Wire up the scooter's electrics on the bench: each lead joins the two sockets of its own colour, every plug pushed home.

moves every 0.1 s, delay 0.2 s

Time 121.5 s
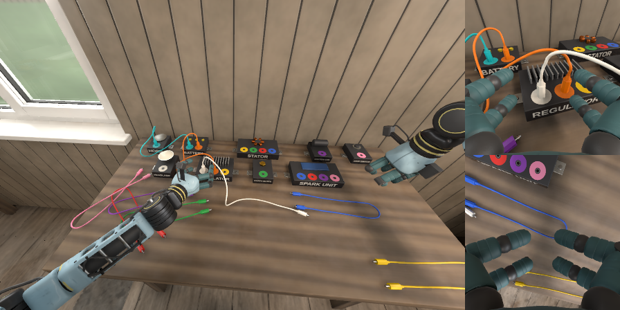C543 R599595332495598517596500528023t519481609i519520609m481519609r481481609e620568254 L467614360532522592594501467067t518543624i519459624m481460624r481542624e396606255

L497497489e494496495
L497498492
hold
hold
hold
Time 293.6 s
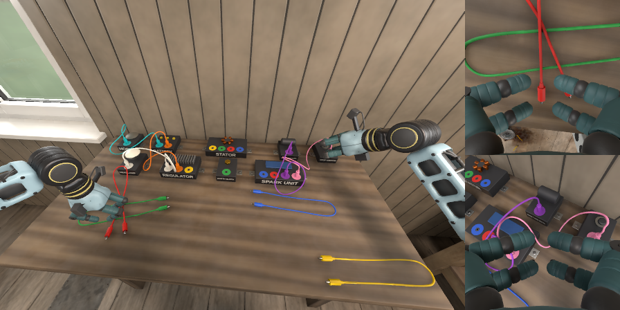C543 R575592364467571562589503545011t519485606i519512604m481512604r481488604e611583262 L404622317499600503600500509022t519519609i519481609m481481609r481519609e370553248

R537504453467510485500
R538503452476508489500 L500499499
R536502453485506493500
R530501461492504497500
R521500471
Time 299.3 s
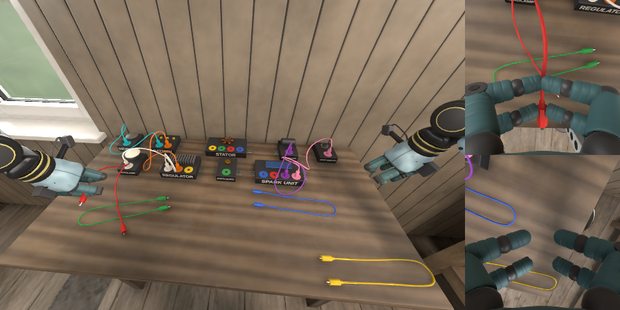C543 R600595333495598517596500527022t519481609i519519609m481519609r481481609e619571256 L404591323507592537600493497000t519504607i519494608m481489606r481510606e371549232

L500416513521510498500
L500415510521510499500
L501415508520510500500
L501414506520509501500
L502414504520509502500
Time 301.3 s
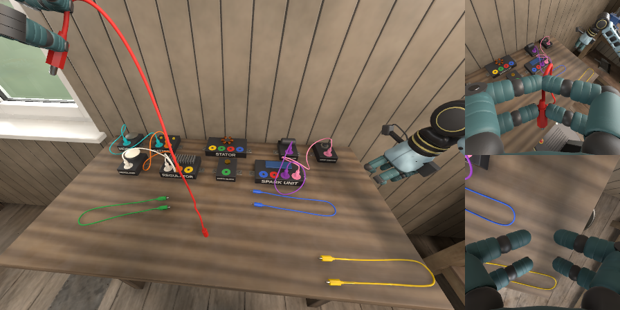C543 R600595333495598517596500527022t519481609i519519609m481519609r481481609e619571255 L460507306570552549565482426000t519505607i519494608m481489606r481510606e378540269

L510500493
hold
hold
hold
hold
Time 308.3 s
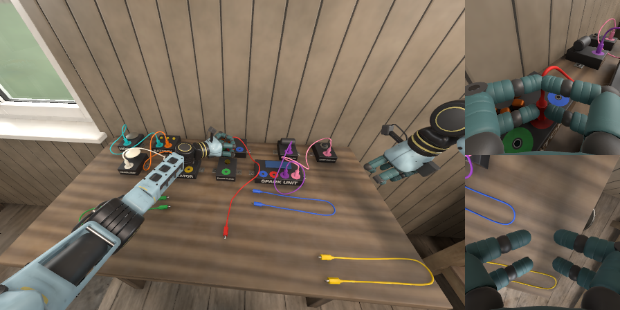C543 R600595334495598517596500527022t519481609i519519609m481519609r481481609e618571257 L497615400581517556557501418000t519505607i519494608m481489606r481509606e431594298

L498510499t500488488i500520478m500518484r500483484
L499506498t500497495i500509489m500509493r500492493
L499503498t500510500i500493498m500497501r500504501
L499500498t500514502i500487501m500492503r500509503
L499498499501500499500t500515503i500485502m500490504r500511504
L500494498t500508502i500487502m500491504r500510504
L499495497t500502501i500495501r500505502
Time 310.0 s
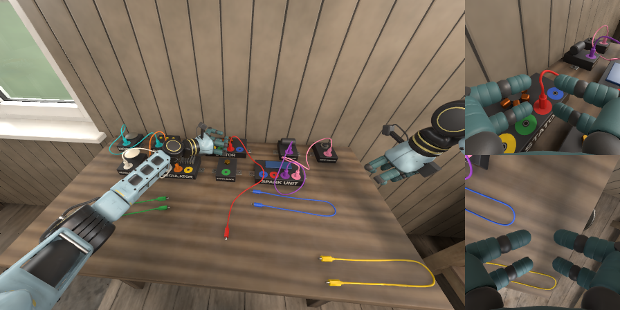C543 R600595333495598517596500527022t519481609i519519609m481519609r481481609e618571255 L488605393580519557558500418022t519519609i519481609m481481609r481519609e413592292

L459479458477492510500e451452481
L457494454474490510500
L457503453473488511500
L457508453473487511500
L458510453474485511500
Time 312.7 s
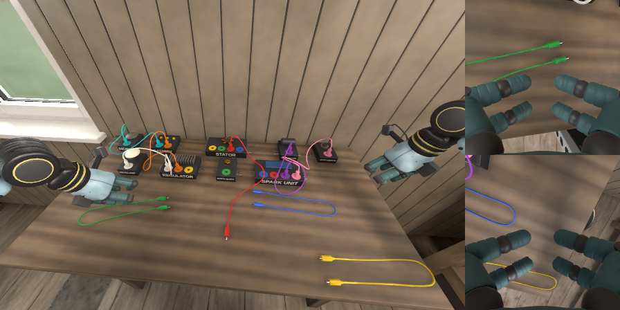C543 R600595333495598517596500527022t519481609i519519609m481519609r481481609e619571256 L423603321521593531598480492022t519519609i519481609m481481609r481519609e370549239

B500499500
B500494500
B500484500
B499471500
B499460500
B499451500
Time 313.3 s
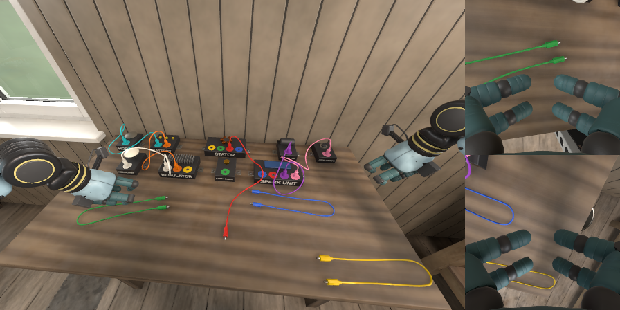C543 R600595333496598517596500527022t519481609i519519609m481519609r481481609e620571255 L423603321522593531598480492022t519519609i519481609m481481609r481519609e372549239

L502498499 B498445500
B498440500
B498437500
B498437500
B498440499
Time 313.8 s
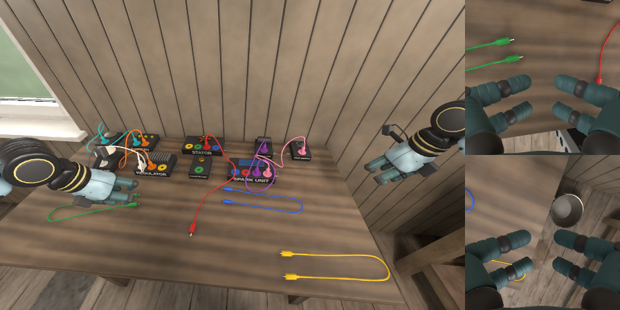C543 R600595333495598517596500527022t519481609i519519609m481519609r481481609e619571255 L423603321522593531598480492022t519519609i519481609m481481609r481519609e370549239

B499445499
B499451500
B499460500
B499471500
B500482500
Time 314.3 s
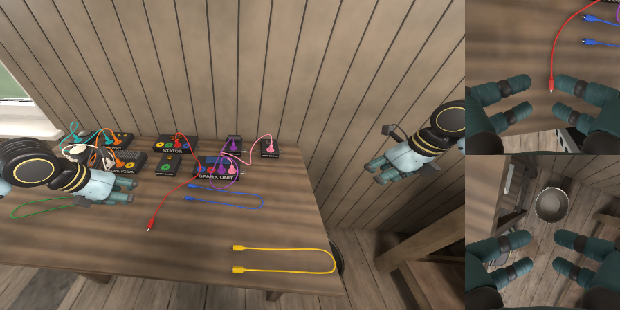C543 R599595333495598517596501527022t519481609i519519609m481519609r481481609e618571256 L422602321521593531598480492022t519519609i519481609m481481609r481519609e369549239

hold
hold
hold
hold
hold
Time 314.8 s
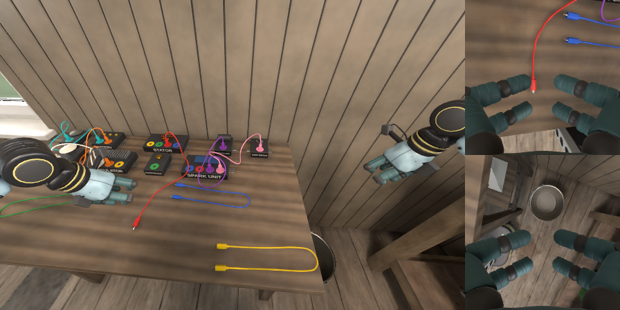C543 R599595333495598517596500527022t519481609i519519609m481519609r481481609e618571256 L422603321521593531598480492022t519519609i519481609m481481609r481519609e370549239

L502499499
hold
hold
L499501499
L500509500496500503500
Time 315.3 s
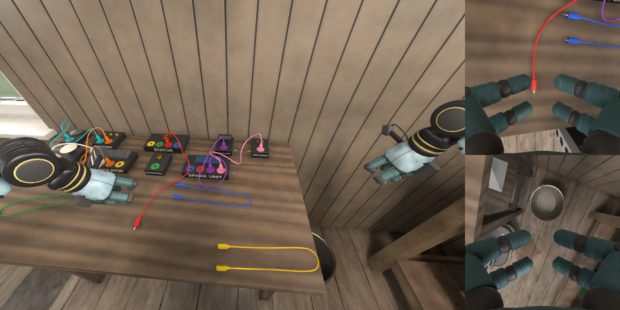C543 R600595333495598517596500527022t519481609i519519609m481519609r481481609e618571256 L423603321521593531598480492022t519519609i519481609m481481609r481519609e370549239

L500521501491500507500
L500538503483501514500
L500549503477501519500
L501548502480501516500
L501538501488500510500
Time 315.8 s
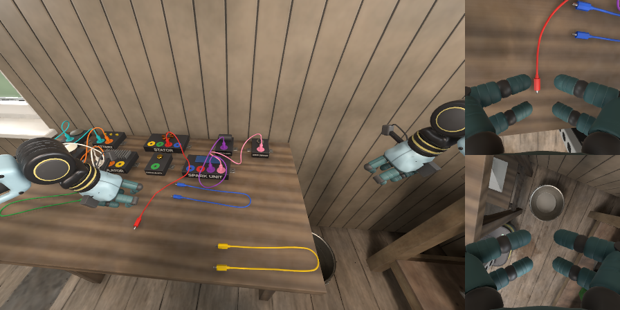C543 R600595334495598517596500527022t519481609i519519609m481519609r481481609e619571256 L422609322515596522599486493022t519519609i519481609m481481609r481519609e370552248

L500523500
L500510499499500502500
hold
hold
hold
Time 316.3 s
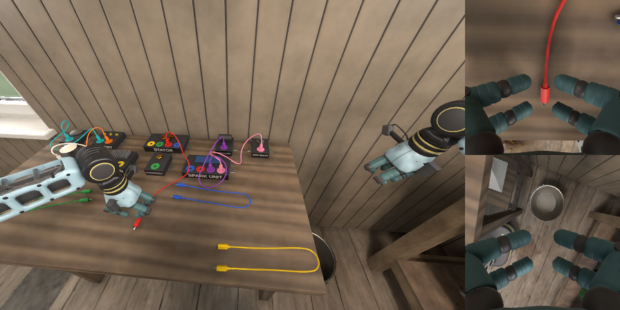C543 R600595333495598517596500527022t519481609i519519609m481519609r481481609e619571255 L422624322501600503600500494022t519519609i519481609m481481609r481519609e373560261

hold
L500503499
L501507499
L502513500
L503517501
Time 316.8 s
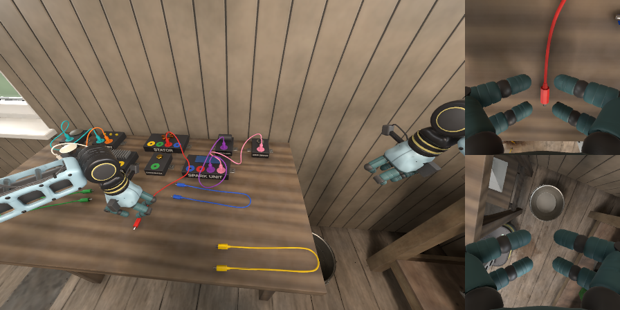C543 R600595333495598517596500527022t519481609i519519609m481519609r481481609e619571255 L422625322500600503600500493022t519519609i519481609m481481609r481519609e374560262

L502520500501500500500
L502519499
L501515499
L500510499
hold
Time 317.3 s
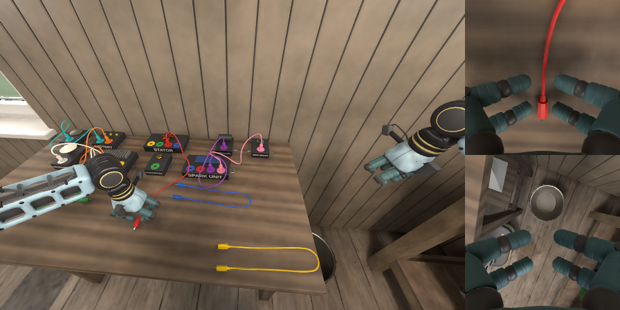C543 R600595333495598517596500527022t519481609i519519609m481519609r481481609e619571255 L423632323500600504600500493022t519519609i519481609m481481609r481519609e374563263

L499505499
hold
Lr500501502
hold
Lm500499502
Lt500495500i500505500m500504502r500496502
hold
Lt500495500m500504501r500496501
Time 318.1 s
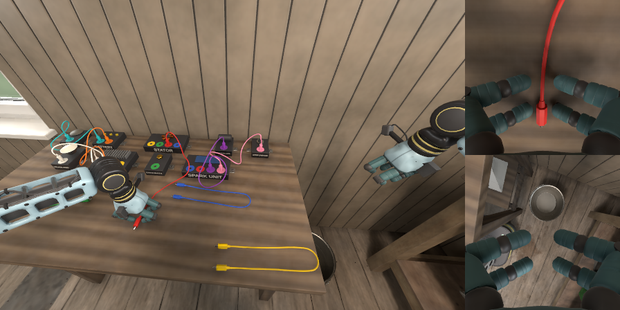C543 R600595334495598517596500527022t519481609i519519609m481519609r481481609e618571256 L423634323500600504600500493022t519519609i519481609m481481608r481519608e374563264

Lt500495500i500505500m500504501r500496501
Lt500495500i500505500r500496501
Lm500503502r500497502
Lt500496501i500504501m500498502r500502502
Lt500495501i500504501
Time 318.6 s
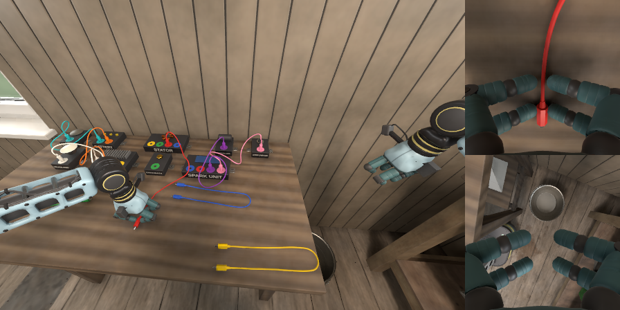C543 R600595334495598517596500527022t519481609i519519609m481519609r481481609e618571256 L423634323500600504600500493007t519511609i519488609m481487607r481513607e374563264

Lt500495500i500505500
Lt500495500i500505500
Lt500499500i500501500
Lt500494495i500510492m500509495r500491495
Lt500488488i500519482m500518485r500482485
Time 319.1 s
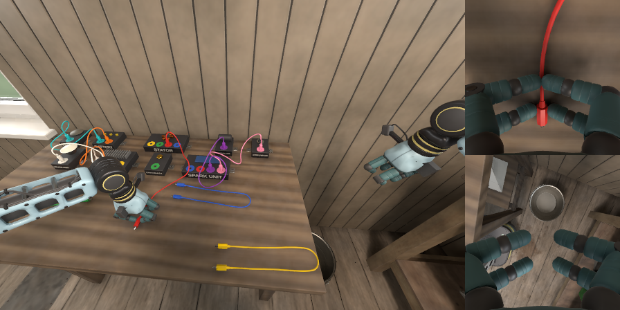C543 R600595334495598517596500527022t519481609i519519609m481519609r481481609e618571256 L423634323500600504600500493000t519506609i519492609m481486608r481513608e374563264

Lt500484483i500523474m500523478r500477478
Lt500485485i500522476m500521480
Li500521478r500479481
hold
hold
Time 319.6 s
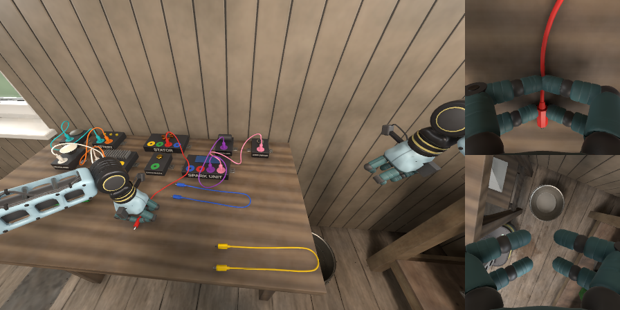C543 R600595333495598517596500527022t519481609i519519609m481519609r481481609e618571256 L423634323500600504600500493000t519505607i519494607m481489606r481511606e374563264

L499494499
L500484499
L501470500502502498500
L503458501504506495500r500480480
L509448506509512489500
L516443513515518483500
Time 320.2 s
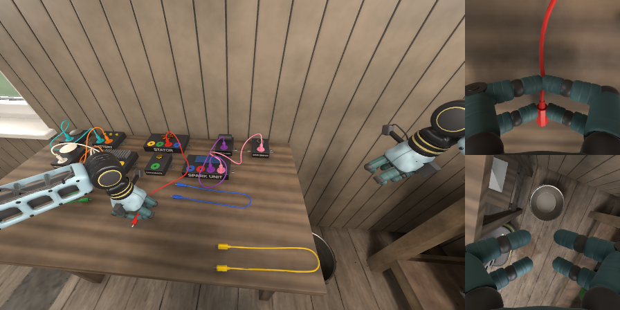C543 R600595333495598517596500527022t519481609i519519609m481519609r481481609e619571255 L424628323502600505600499492000t519505607i519494607m481489606r481511607e374562262

L525449522520522479500
L532459530524523477500
L536470535527523477500
L538478538530523477500
L538483538533522478500
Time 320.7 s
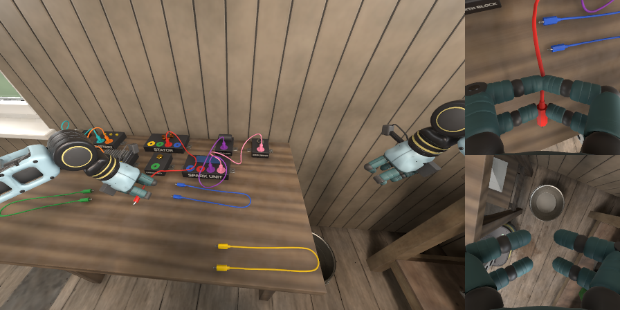C543 R600595333495598517596500527022t519481609i519519609m481519609r481481609e619571256 L434607332531592525590480462000t519505607i519495607m481489606r481511607e372556256

L538485537535520478500
L538485537537517479500
L537487537537514479500
L538493539537510480500e512529525
L538501542534507481500
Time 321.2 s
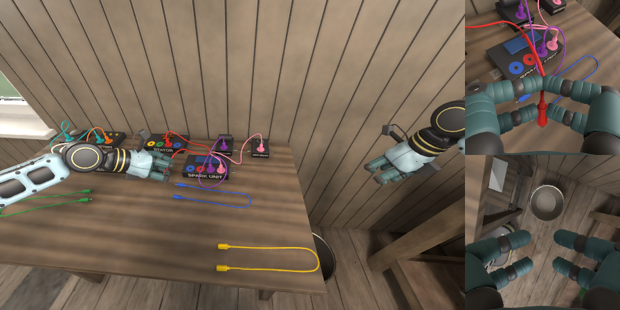C543 R600595333495598517596500527022t519481609i519519609m481519609r481481609e619571255 L451599349567558547566483427000t519505607i519495607m481489606r481511607e372559258

L535513541527502483500
L530523537518500485500
L523526528510498490500e534559515
L516523519
L509515509
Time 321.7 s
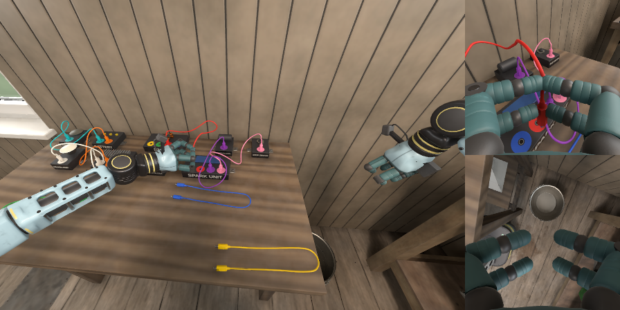C543 R600595333495598517596500527022t519481609i519519609m481519609r481481609e619571255 L467601366581518556556500417000t519505607i519495607m481489606r481511607e381578269

L504508503
hold
hold
L500500499
hold
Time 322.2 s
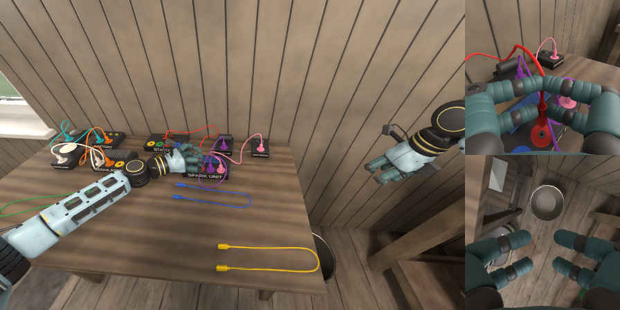C543 R600595333495598517596500527022t519481609i519519609m481519609r481481609e619571255 L470605370581514557558500418000t519505607i519495607m481489606r481511607e388588272

hold
L500500499
L499503499
L499507499
L499510499
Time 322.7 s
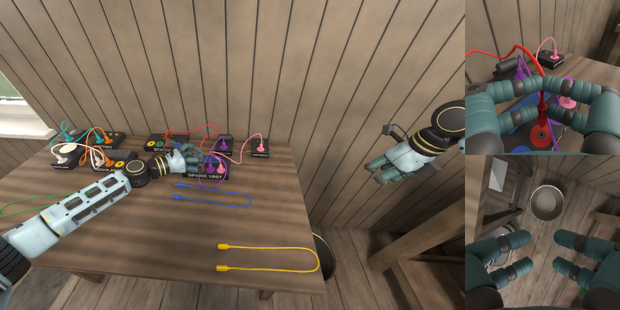C543 R600595333495598517596500527022t519481609i519519609m481519609r481481609e619571255 L470606370581514557558500418000t519505607i519495607m481489606r481511607e388588272

L500510499
L500509500
L500509500
L500508500
L501507500
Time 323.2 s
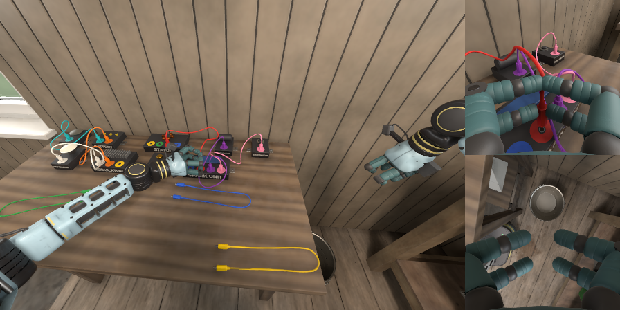C543 R600595333495598517596500527022t519481609i519519609m481519609r481481609e619571255 L470610370581514557558500418000t519505607i519495607m481489606r481511607e389590272

L501505500
L501504499
L500504499
L499504499
L499504499
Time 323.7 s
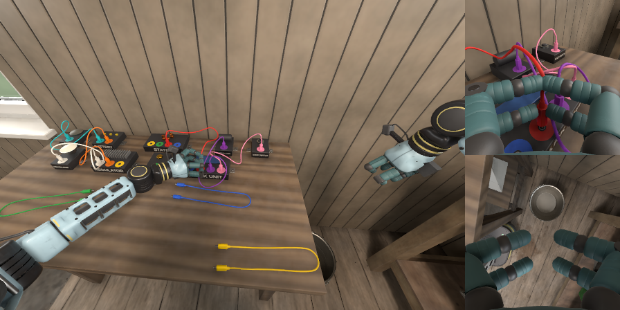C543 R600595333495598517596500527022t519481609i519519609m481519609r481481609e619571255 L470612371581514557558500418000t519505607i519495607m481489606r481511607e391592272

hold
hold
L498505498
L497507497
L496509496
L496511497
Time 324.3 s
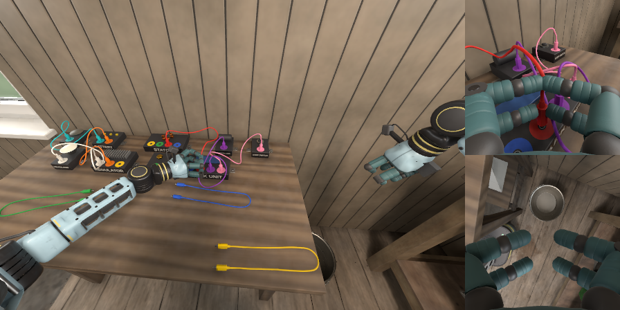C543 R600595333495598517596500527022t519481609i519519609m481519609r481481609e618571256 L470613371581514557558501418000t519505607i519495607m481489606r481511607e391593272

L496512497
L497514498
L497514498
L498513498
hold
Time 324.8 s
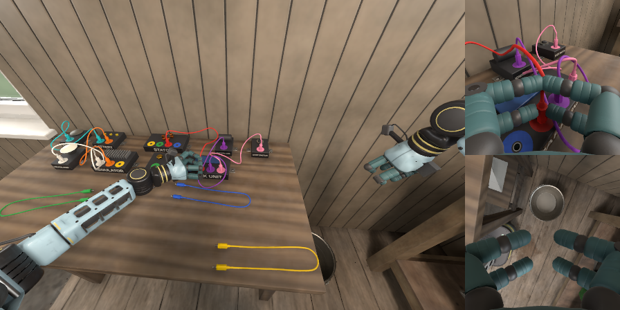C543 R600595334495598517596500527022t519481609i519519609m481519609r481481609e618571256 L469615370581514557558501418000t519505607i519495607m481489606r481511607e391594271

hold
Lr500480480
L499511499t500486487i500519480m500519483r500482483
Li500520479m500520482r500481482
hold
L499509499t500488488i500518482m500518484r500483484
L500506499t500498495i500507492m500509493r500492493
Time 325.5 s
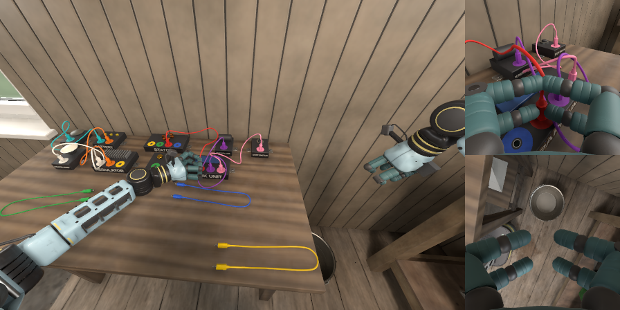C543 R600595334495598517596500527022t519481609i519519609m481519609r481481609e618571257 L468615370581515557558501419000t519505607i519495607m481489606r481509606e391594272

L500503499t500510500i500492500m500497501r500505501
L500500499t500514502i500486502m500492503r500510503
L500499499t500514503i500484503m500491503r500511503
L501495499501500499500t500508502i500488503m500491503r500510503
L500496497t500503501i500495501m500497501r500505502
L498497497t500499500i500500501r500500501
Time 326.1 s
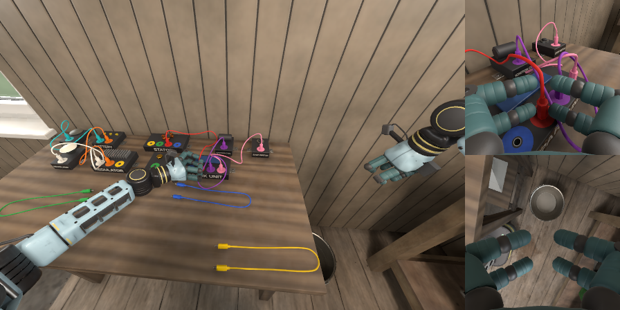C543 R600595333495598517596500527022t519481609i519519609m481519609r481481609e619571255 L469615369581515557558500418017t519517608i519485608m481484608r481516608e391593270

L494498496t500499500i500501500r500498500
L491498494m500501500
L486493489i500501500
L480485485e486492484
L476476482497501506500e475472487
